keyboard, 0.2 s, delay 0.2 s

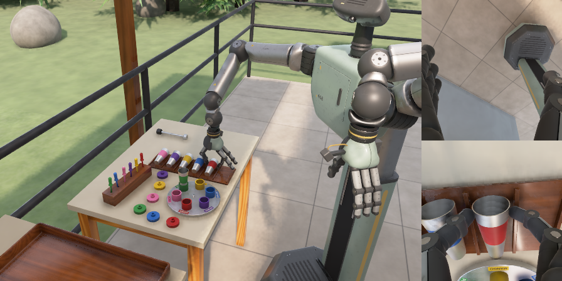R 23 940 1418, 0 100 0, 94 0 -35, 42, tips 0 -31 145, 23 102 129, 0 29 146, -23 102 129. L 338 537 698, 0 100 0, -24 0 97, 126, tips 0 76 145, 23 -74 147, 0 -74 147, -23 -74 147. Base. Camera 974, 1 50 87, 100 -1 0

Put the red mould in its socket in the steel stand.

R> x7 thumb 0 -1 0 index 0 -1 1 middle 0 1 -1 ring 0 -1 1
